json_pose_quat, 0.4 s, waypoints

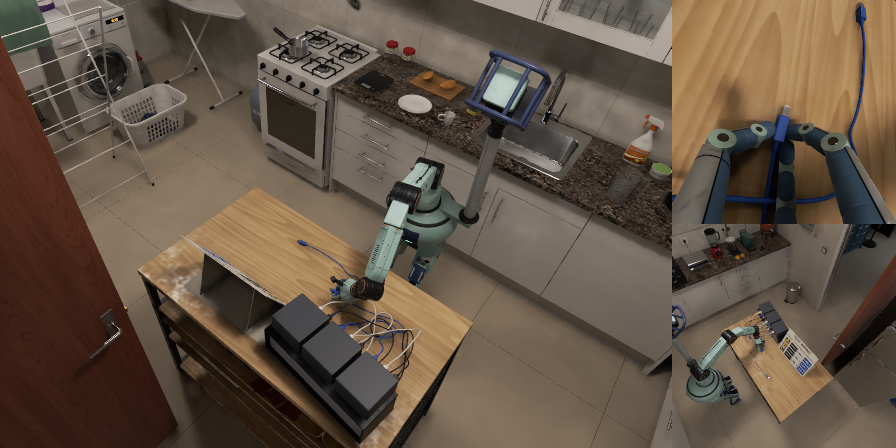R 555 6 15, -12 -61 -78, -99 16 2, 13, tips 0 -20 147, 10 6 147, -8 8 143. Base. Camera 1480 641 1574, -56 -41 -72, -64 77 6
{"arm": {"position": [0.555, 0.006, 0.015], "rotation": [0.259, 0.615, -0.716, 0.205], "gripper": 0.013, "thumb": [0.000, -0.020, 0.147], "index": [0.010, 0.006, 0.147], "middle": [-0.008, 0.008, 0.143]}, "base": [0.000, 0.000, 0.000]}

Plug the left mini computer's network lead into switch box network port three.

{"arm": {"position": [0.555, 0.004, 0.009], "rotation": [0.261, 0.614, -0.715, 0.207], "gripper": 0.000, "thumb": [0.000, 0.003, 0.135], "index": [-0.016, -0.009, 0.127], "middle": [0.009, -0.005, 0.130]}}
